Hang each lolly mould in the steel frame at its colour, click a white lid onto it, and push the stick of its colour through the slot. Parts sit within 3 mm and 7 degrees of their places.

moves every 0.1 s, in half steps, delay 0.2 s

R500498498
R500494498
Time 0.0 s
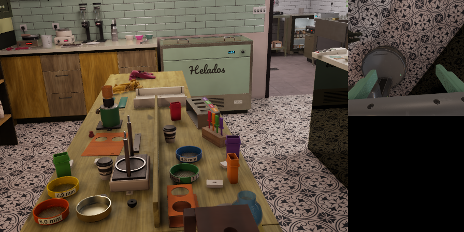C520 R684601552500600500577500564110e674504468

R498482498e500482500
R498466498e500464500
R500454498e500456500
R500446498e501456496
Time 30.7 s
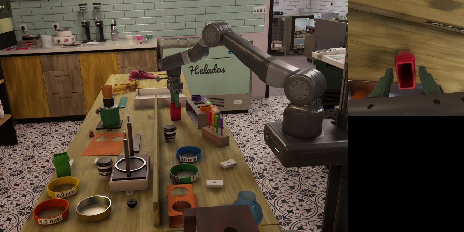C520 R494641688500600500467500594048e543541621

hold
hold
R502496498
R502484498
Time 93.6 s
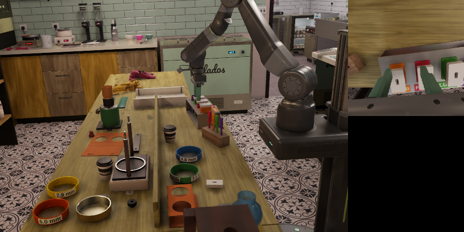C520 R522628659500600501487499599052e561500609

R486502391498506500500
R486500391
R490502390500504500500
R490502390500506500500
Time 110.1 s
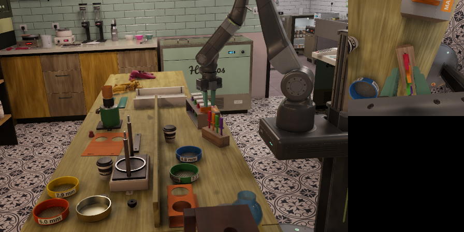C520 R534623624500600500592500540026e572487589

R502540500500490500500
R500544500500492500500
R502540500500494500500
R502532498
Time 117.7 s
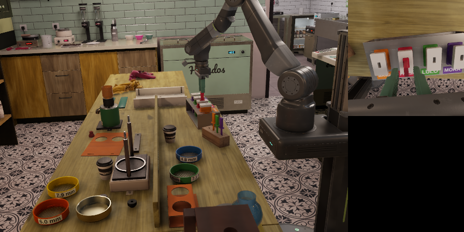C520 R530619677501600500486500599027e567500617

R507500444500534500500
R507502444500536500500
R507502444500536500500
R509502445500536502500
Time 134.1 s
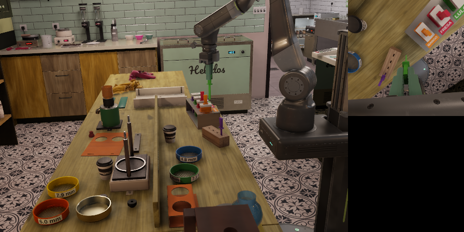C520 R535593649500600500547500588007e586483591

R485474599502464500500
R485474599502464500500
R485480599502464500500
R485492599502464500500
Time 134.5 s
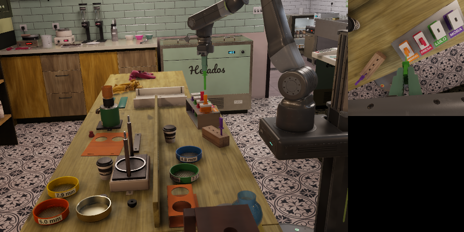C520 R531588668500600499524501597007e579488603

R486516591502466500500
R488542577500468500500
R493564552502472500500
R496572528502476500500
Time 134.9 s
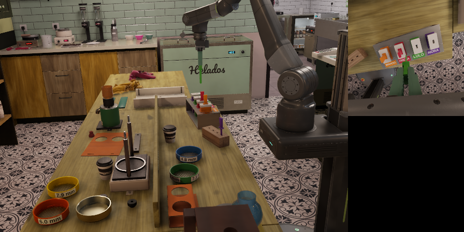C520 R528589689500600499498501600007e572498618

R499556510502486500500
R502534502
R502514498500498502500
hold
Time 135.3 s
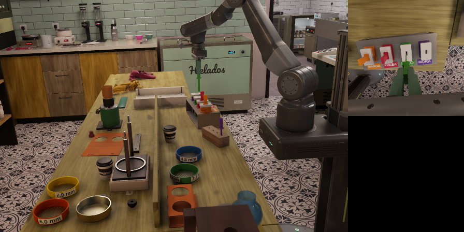C520 R527603696500600500483500599007e568503623

R502500498500500500500
R502498498
R500500498
R502508498
R503518496
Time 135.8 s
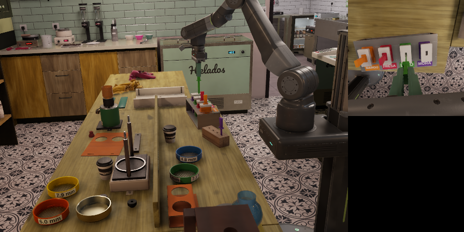C520 R527604696500600500483500599007e568504624

R503524496
R502528498
R502538498
R502548498
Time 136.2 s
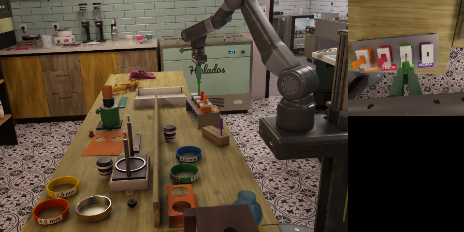C520 R527609696500600500483500599007e567505625

R500560498
R500564498
R502558498
R502546498
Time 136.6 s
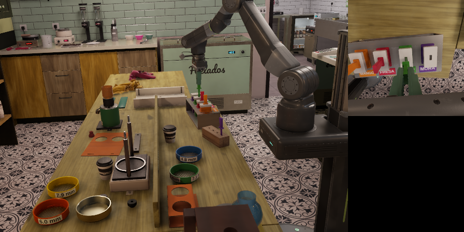C520 R527619696500600500483500599007e564510628

R502536498
R500526498
R500512498
R502502498
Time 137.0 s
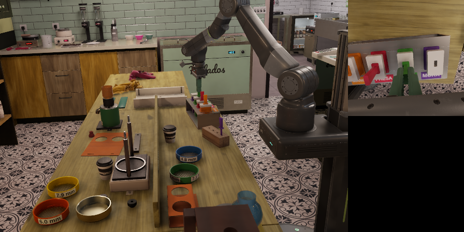C520 R527627696500600500483500599007e562513630

R502494498
R502488498
R500488498
R500492498
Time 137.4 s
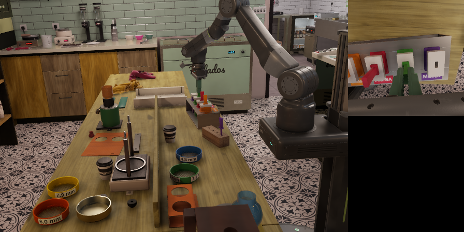C520 R527626696500600499483501599007e562512630

hold
hold
hold
hold
R502496498
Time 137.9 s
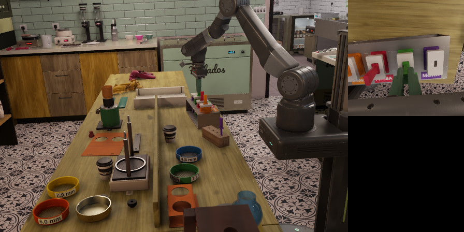C520 R527626696500600500483500599007e562512630

hold
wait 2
R502504498
R503508496500500500517
R502506498
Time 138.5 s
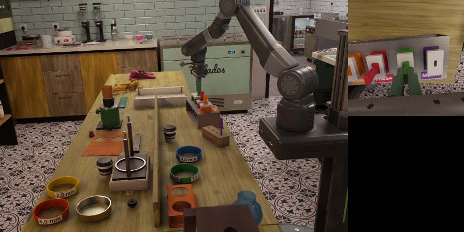C520 R527626696500600500483500599007e562512630

hold
hold
hold
hold
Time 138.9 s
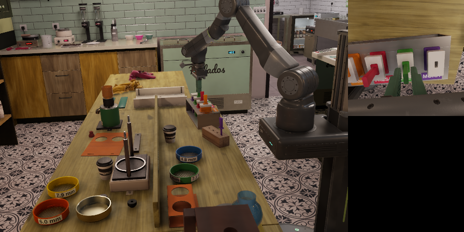C520 R527627696500600500483500599024e562512630

hold
R501486496
R501472496
R503452494500502500503
R504438486500506500500
R509442463500514500500
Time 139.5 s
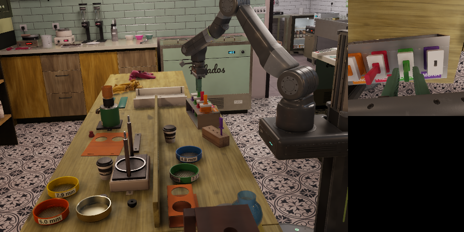C520 R527623695500600499483501599024e564510628

R514458439500524500500
R516478423500532500500
R515492415500536500500
R516502413500536500500
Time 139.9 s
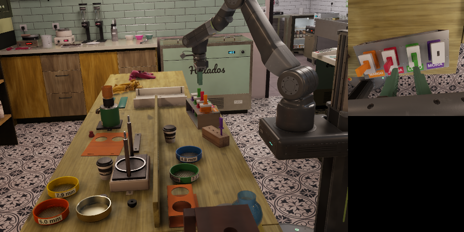C520 R529612686500600500497500600027e568500619

R518506414500536500500
R518508414500536500500
R518510414500536500500
R518510412498534500500
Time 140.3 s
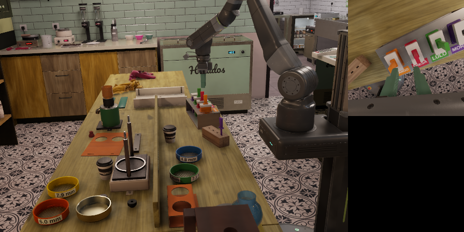C520 R532613667500600500524500597027e572493608

R518510414498534500500
R518510414500536500500
R518510414500536500500
R516508413500536500500
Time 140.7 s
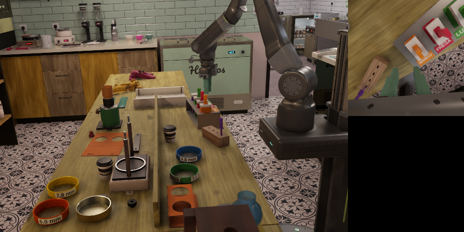C520 R536616649500600500549500587027e575488598

R516510413500536500500
R518510414498536500500
R517510416498536500500
R517510416500536500500
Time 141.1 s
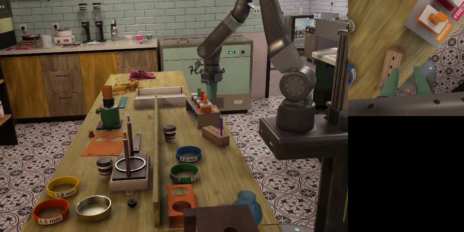C520 R539618630500600501571499570027e578485589

R516510413500534502500
R517512418500532502500
R516512425498528500500
R512510443498518500500
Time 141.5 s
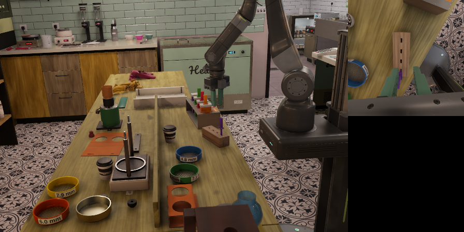C520 R543621611500600501587500549027e581483580

R507506465
R502504484
hold
hold
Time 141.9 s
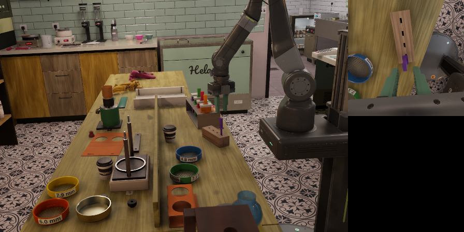C520 R545623601500600500592500540027e581482577

hold
hold
hold
hold
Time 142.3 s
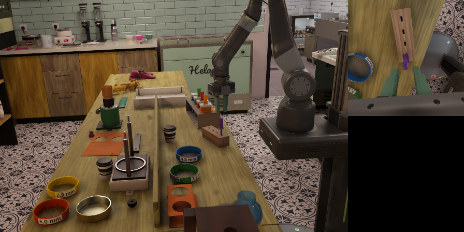C520 R545623601500600500592500540027e581482577

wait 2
R500514500500498500500
R500530500500494500500
R500542500500494500500
R502546500500494500500
R502540500
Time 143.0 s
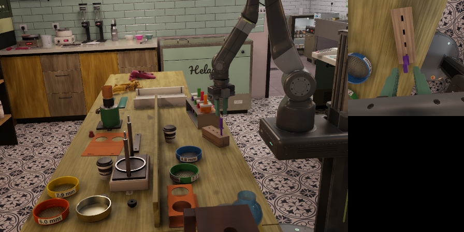C520 R545630601500600500590500543027e574485578

R500530500
R500516498
R502506498
hold
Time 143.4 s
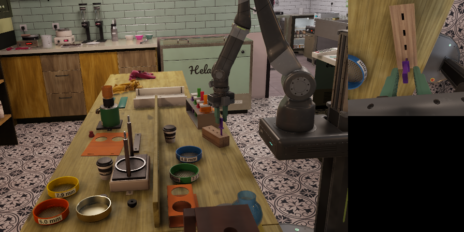C520 R545636601500600500590500544027e565489580

R502498500500500500473
hold
hold
hold
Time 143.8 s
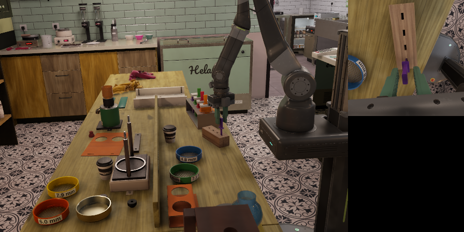C520 R545636601500600500590500544013e565489580

R500498500
R500486500
R500470498
R502442498
